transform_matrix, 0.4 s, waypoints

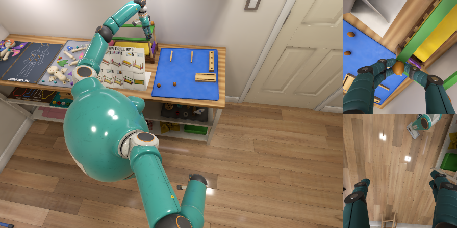R 112 -455 64, 1 1 -100, 64 77 1, 126, tips 0 -75 146, 12 74 147, -12 74 147. L 572 472 246, 1 0 -100, 27 96 0, 16, tips 0 16 144, 12 -16 146, -12 -18 146. Base. Camera -9 -498 1024, 30 41 -86, 74 -67 -5
right matrix: -0.766 0.643 0.007 0.112 0.643 0.766 0.009 -0.455 0.000 0.011 -1.000 0.064; gripper: 0.126; thumb: 0.000 -0.075 0.146; index: 0.012 0.074 0.147; middle: -0.012 0.074 0.147
left matrix: -0.962 0.271 0.007 0.572 0.271 0.962 -0.004 0.472 -0.008 -0.002 -1.000 0.246; gripper: 0.016; thumb: 0.000 0.016 0.144; index: 0.012 -0.016 0.146; middle: -0.012 -0.018 0.146
base: 0.000 0.000 0.000

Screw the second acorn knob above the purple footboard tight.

right matrix: -0.766 0.643 0.007 0.112 0.643 0.766 0.009 -0.456 0.000 0.011 -1.000 0.064
left matrix: -0.374 0.927 0.006 0.574 0.927 0.374 -0.001 0.470 -0.003 0.005 -1.000 0.246; gripper: 0.001; thumb: 0.000 -0.004 0.135; index: 0.012 0.000 0.140; middle: -0.012 -0.001 0.140
